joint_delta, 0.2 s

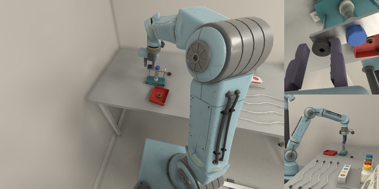R joints -33 21 -5 88 -23 84 -167, 499 244 127, 1 0 -100, -18 -98 0, 33. Torso joints 370. Camera 13 200 490, 60 12 -79, 20 -98 0

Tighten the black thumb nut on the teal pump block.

R500501500498499505500483
